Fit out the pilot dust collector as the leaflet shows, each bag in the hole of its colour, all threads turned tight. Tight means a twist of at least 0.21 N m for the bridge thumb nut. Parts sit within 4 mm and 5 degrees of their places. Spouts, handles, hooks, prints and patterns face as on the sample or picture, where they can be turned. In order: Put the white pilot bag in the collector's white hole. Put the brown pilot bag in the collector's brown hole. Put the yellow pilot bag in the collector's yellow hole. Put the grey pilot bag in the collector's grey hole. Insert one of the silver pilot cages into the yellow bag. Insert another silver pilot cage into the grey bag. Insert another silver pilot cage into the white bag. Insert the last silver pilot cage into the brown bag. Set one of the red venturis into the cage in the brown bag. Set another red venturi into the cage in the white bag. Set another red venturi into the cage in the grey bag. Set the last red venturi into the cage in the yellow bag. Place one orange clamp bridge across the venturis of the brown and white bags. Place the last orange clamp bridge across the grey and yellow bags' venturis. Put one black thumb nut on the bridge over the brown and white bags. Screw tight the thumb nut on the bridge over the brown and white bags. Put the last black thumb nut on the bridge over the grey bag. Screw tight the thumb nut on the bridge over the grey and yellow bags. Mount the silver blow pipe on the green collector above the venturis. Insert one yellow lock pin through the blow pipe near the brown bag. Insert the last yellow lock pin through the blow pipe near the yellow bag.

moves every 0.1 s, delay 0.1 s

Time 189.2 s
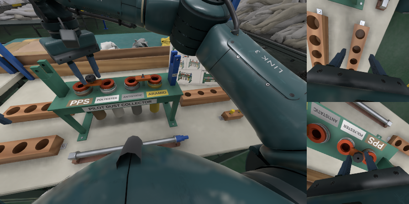C548 R448554322499600501437500423039e521512308 L384576282500600501517501401070e367540211 E490548

R500500500500500500482
hold
hold
hold
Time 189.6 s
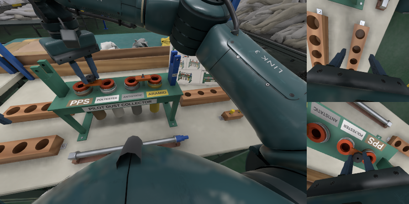C548 R448554322499600500437500422029e521512308 L384576282500600501517501401070e367540211 E490548

hold
R500500500500501500492
R500500500500509500500
R500500500500530500500
R500500500500549500500
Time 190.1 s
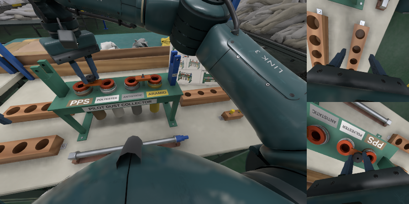C548 R448554322499600501429500429028e521512308 L384576282500600501517501401070e367540211 E490548

R500500500500557500500
R500500500500557500500e500492497
R500499500500557500500
R500499500500557500500
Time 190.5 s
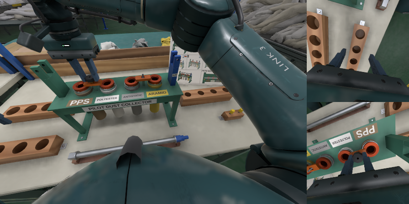C548 R448554322499600501400499502028e521510308 L384576282500600501517501401070e367540211 E490548

R500499500500558500500
R500499500499558500500
R500499500499557500500
R500499500499557500500
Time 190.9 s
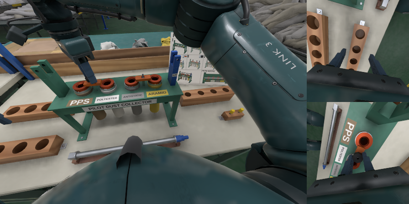C548 R448554322499600501435499576028e522508306 L384576282500600501517501401070e367540211 E490548

R500499500499557500500e499491495
R500499500499558500500
R500499500499558500500
R499499500500558500500
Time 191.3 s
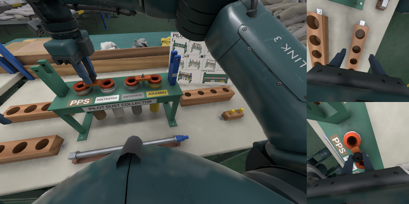C548 R448554322500600501513499599028e521504305 L384576282500600501517501401070e367540211 E490548

R499499500500557500500
R499499500500557501500
R500499500500557501500
R499499500500558500500
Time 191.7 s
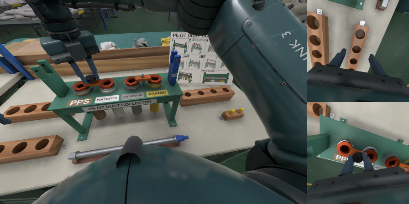C548 R448554322500600501582500557028e521501303 L384576282500600501517501401070e367540211 E490548

R499499500500558500500
R499499500500557501500e498489492
R499499500500557500500
R499499500500558500500
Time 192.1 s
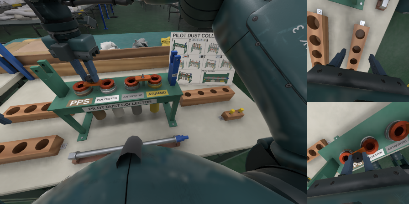C548 R448554322500600500597500477028e520498300 L384576282500600501517501401070e367540211 E490548

R499499500500558500500
R499499500500557500500
R499499500500556500500
R499499500500548500500
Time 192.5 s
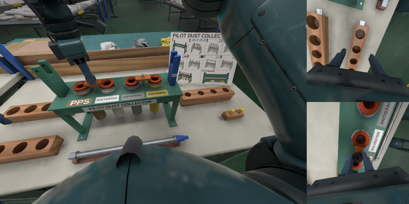C548 R448554322500600500548501412028e519495296 L384576282500600501517501401070e367540211 E490548

R499499500500528500500
hold
R499499500500501500500
hold
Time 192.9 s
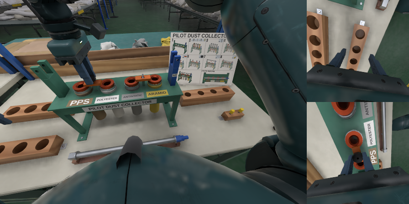C548 R448554322500600500515500401028e518493294 L384576282500600501517501401070e367540211 E490548

R500500500
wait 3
R500500500500500500511
hold
hold
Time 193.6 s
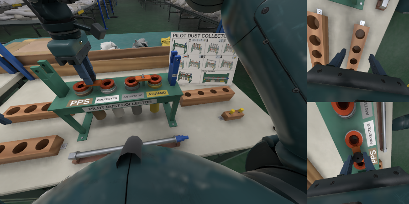C548 R448554322500600500515500401036e518493294 L384576282500600501517501401070e367540211 E490548

R500500500
R500500500500494500500
R500500500500474500500
R500499500500454500500
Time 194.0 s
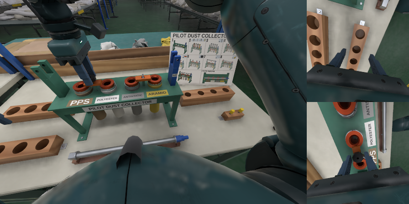C548 R448554322500600500522501403039e518493295 L384576282500600501517501401070e367540211 E490548

R500499500500445500500
R500500500500442500500
R500500500500442500500
R500500501500443501500
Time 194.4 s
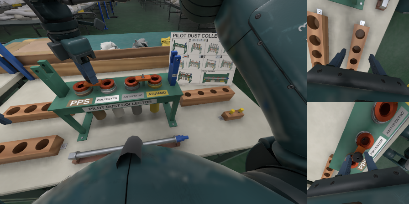C548 R448554322500600500585500448039e520496298 L384576282500600501517501401070e367540211 E490548

R500500500500443501500
R500500500500442500500
R500500500501443500500e500505504
R500500500500443500500
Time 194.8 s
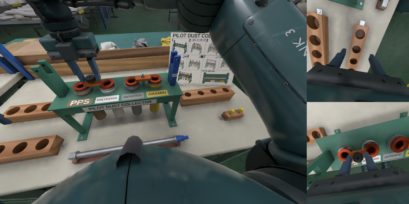C548 R448554322500600500596500528039e521500302 L384576282500600501517501401070e367540211 E490548

R500500499500442500500
R500500500500442500500
R500500500500443500500
R500500501500443500500
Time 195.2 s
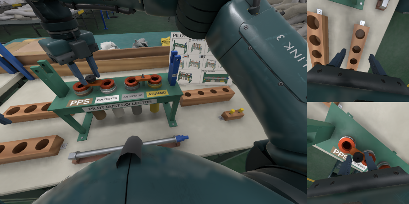C548 R448554322500600501543500590039e521503304 L384576282500600501517501401070e367540211 E490548

R500500501500443500500
R500500500500442500500
R500500500500443500500
R500500499500442500500e501505503
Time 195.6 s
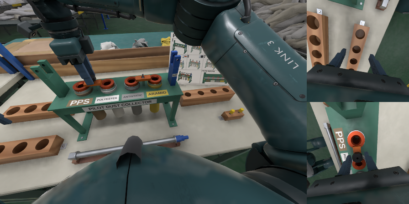C548 R448554322500600501462499593039e521507306 L384576282500600501517501401070e367540211 E490548

R500501500500442500500
R500500500500443500500
R500500500499443500500
R500500500500442500500
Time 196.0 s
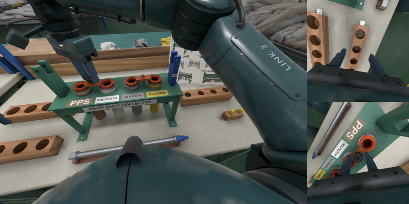C548 R448554322500600501406499534039e521509307 L384576282500600501517501401070e367540211 E490548

R500500500500442500500
R500500500500443500500e500503501
R500500500500443500500
R500500500500448500500
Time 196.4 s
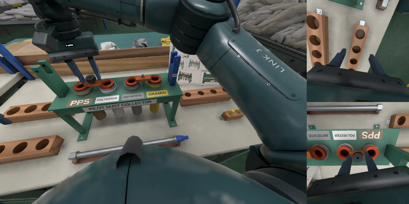C548 R448554322499600501412500453039e521512308 L384576282500600501517501401070e367540211 E490548

R500500500500468500500
R500500500500488500500
hold
R500500500500500500482
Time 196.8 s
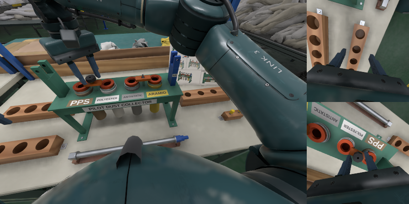C548 R448554322499600501437500423039e521513308 L384576282500600501517501401070e367540211 E490548

hold
hold
hold
R500500500500506500500
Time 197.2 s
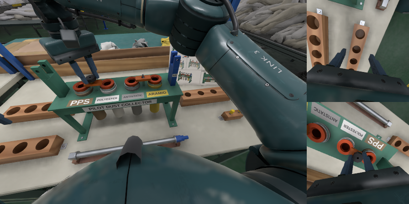C548 R448554322499600500437500423029e521513308 L384576282500600501517501401070e367540211 E490548

R500500500500526500491
R500500500500546500500
R500500500500555500500
R500500500500557500500
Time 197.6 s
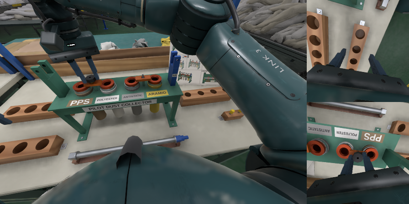C548 R448554322499600501409499458029e521512308 L384576282500600501517501401070e367540211 E490548

R500500500500558500500
R500500500500557500500
R500500500500557500500e500491496
R500500500500558500500
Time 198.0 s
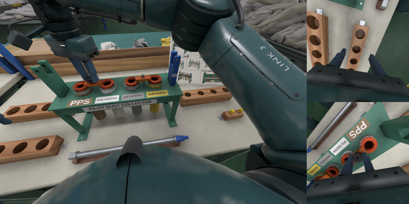C548 R448554322499600501408499539029e521510307 L384576282500600501517501401070e367540211 E490548

R500500500500558500500
R500500500499558500500
R499500500499557500500
R499500500499557500500
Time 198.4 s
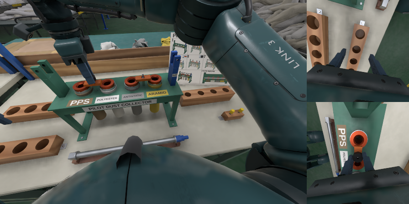C548 R448554322499600501468499595029e522506306 L384576282500600501517501401070e367540211 E490548

R499500500499557500500
R499500500499557500500
R499500500499558500500
R499500500500558500500
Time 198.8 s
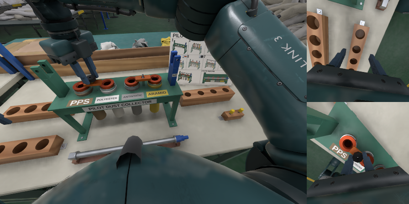C548 R448554322500600501548499588028e521504304 L384576282500600501517501401070e367540211 E490548

R499500500500558501500e499490494
R499500501500558501500
R499500501500557500500
R499500501500557500500
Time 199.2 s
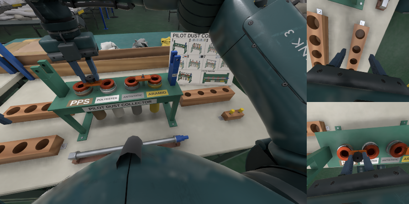C548 R448554322500600500598500522028e521500302 L384576282500600501517501401070e367540211 E490548

R499500501500557500500
R499500501500557500500
R499500500500557500500
R500500500500558500500e497489490
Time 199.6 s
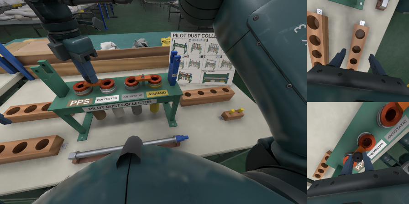C548 R448554322500600500582500443028e520497299 L384576282500600501517501401070e367540211 E490548

R500500500500558500500
R499500500500552500500
R499500500500532500500
hold
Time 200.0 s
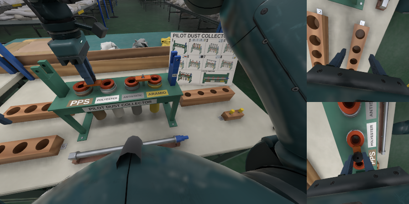C548 R448554322499600500519501402028e519494295 L384576282500600501517501401070e367540211 E490548

hold
R500500500500499500510
hold
hold
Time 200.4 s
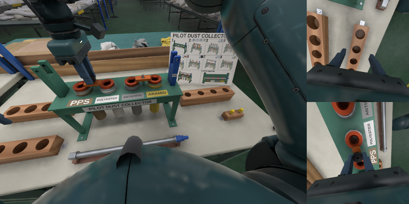C548 R448554322499600501515501401033e518493295 L384576282500600501517501401070e367540211 E490548

R500500500500500500500
hold
R500500500500485500500
R500500500500463500500
R500500501500448500500
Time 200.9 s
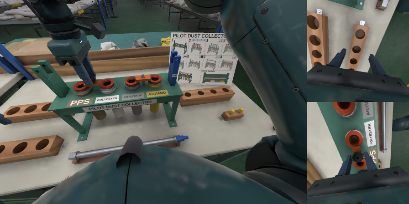C548 R448554322499600500523501403038e519494295 L384576282500600501517501401070e367540211 E490548

R500500500500443500500
R500500500500443500500
R500500500500443500500
R500500500500442500500
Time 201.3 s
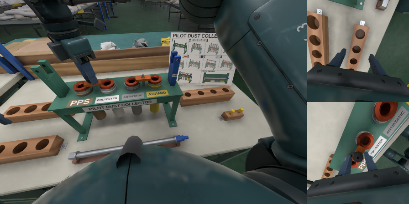C548 R448554322500600500585500447038e520497299 L384576282500600501517501401070e367540211 E490548

R500500500500442501500
R500500500500443501500e502505505
R500500500500443500500
R500500500501443500500
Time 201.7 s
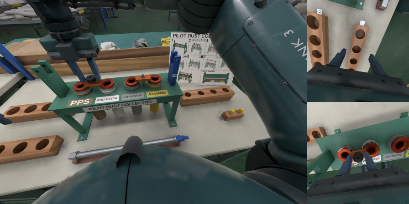C548 R448554322499600500596501528038e521501302 L384576282500600501517501401070e367540211 E490548

R500500500500442500500
R500500500500443500500
R500500500500443500500
R500500500500442500500
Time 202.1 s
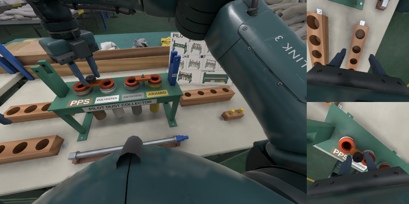C548 R448554322500600500544500590038e521504304 L384576282500600501517501401070e367540211 E490548

R501500500500443500500
R500500500500443500500
R500500500500443500500e500504502
R500500500500443500500
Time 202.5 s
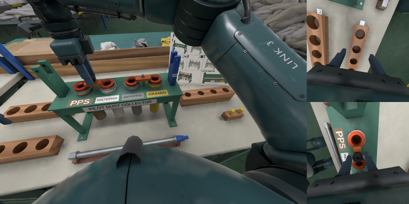C548 R448554322500600501462499592038e521507306 L384576282500600501517501401070e367540211 E490548

R500500500500443500500
R500500500500442500500
R500500500500442500500
R500500500500443500500
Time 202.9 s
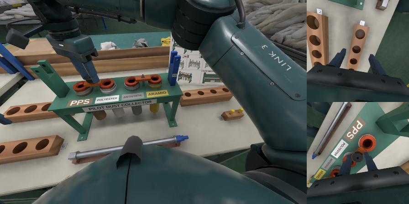C548 R448554322499600501406499534038e521509307 L384576282500600501517501401070e367540211 E490548

R500500500500443500500
R500501500500443500500
R500500500500442500500
R500500500500456500500
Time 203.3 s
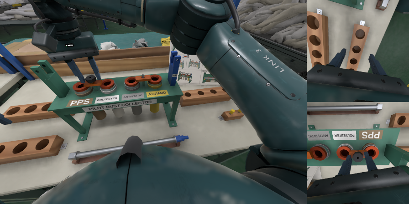C548 R448554322499600501412500453038e521512308 L384576282500600501517501401070e367540211 E490548

R500500500500480500500
hold
R500500500500500499482
hold
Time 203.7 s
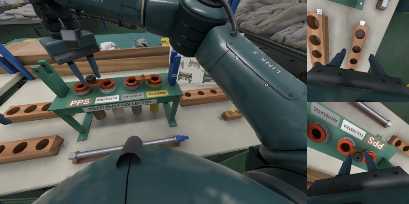C548 R448554322499600501437500423038e521513309 L384576282500600501517501401070e367540211 E490548

R500500500500500500500
hold
hold
R500500500500515500500
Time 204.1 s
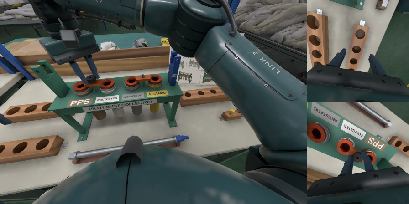C548 R448554322500600500437500423029e521513308 L384576282500600501517501401070e368540211 E490548

R500500500500537500500e501494498
R500500500500552500500
R500500500500557500500
R500500500500558500500
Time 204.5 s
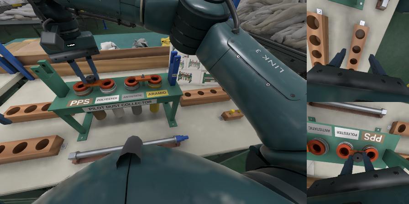C548 R448554322500600500409500458029e521512308 L384576282500600501517501401070e367540211 E490548

R500500500500557500500
R500500500500558500500
R500500500500558500500
R500500500500557500500
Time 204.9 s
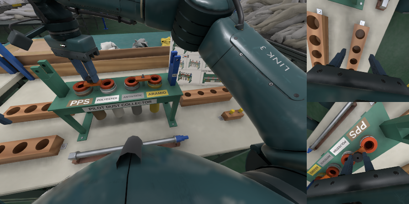C548 R448554322499600500408499540029e521509307 L384576282500600501517501401070e367540211 E490548

R500500500500557500500
R500500500500557500500
R499500500500557500500e499491495
R499500500500558500500
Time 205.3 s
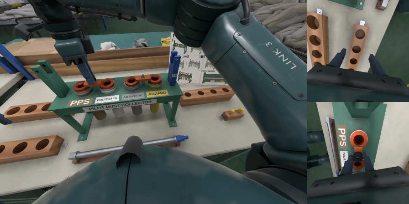C548 R448554322499600501467499595029e522507306 L384576282500600501517501401070e367540211 E490548

R499500500500558500500
R499500500500557500500
R499500500500557500500
R499499500500557500500
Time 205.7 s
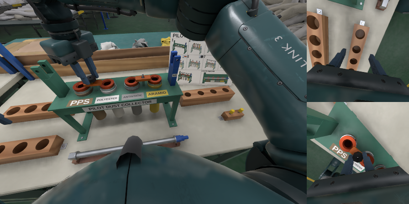C548 R448554322499600501549500587029e522504304 L384576282500600501517501401070e367540211 E490548

R499499501499557500500
R499499501499558500500
R499499501500558500500e497490492
R499499501500558500500
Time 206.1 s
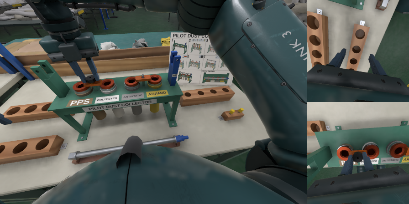C548 R448554322499600500597500523029e521501302 L384576282500600501517501401070e367540211 E490548

R499499501500558500500
R499499501500557500500
R500499500500557500500
R500499500500558500500
